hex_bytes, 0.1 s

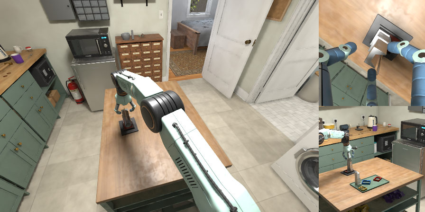R -215 567 622, -13 97 20, 34 23 -91, 60, tips 0 -37 146, 33 19 147, -33 19 147. Base. Head -15 41. Camera 718, 0 66 75, 100 0 0

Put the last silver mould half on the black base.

8768CD79F7A581F84A96580080080080080D800800800800800800800800800
